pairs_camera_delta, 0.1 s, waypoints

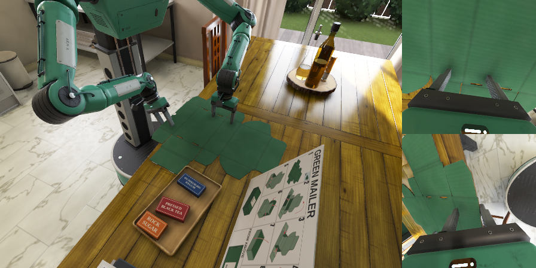R -156 -47 998, 42 80 43, -75 3 67, 50. L 102 -77 1034, -1 71 70, -86 -37 36, 86. Base. Camera 688, 1 -71 -70

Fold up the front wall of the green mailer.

R: position x=+6 y=-12 z=-17 rotation rx=-0.2 ry=+0.5 rz=+0.2 grip=-3 | L: position x=-1 y=+5 z=+7 rotation rx=-0.1 ry=+0.2 rz=+0.3 grip=+1 | base forward=+0 left=+0 turn_left=+0.0
